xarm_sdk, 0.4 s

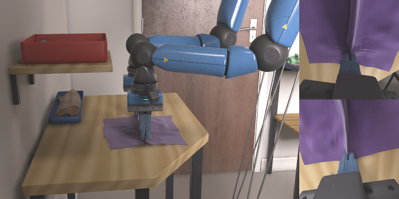R 495 -115 27, 0 0 -100, 100 0 0, 2. L 498 110 27, 0 0 -100, -100 4 0, 3. Base. Camera 614 1100 402, -13 -96 -27, -99 13 0
right.set_servo_cartesian([494.7, -114.7, 26.9, 179.8, -0.2, 90.2])
right.set_gripper_position(21)
left.set_servo_cartesian([497.6, 110.0, 26.9, 180.0, 0.0, -92.5])
left.set_gripper_position(24)
base.move(0.0, 0.0, 0.0)

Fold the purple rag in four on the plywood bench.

right.set_servo_cartesian([473.3, -120.5, 90.7, 177.8, 0.1, 90.7])
right.set_gripper_position(0)
left.set_servo_cartesian([471.5, 105.9, 91.6, 182.2, 0.2, -89.8])
left.set_gripper_position(0)
base.move(0.0, 0.2, 0.0)
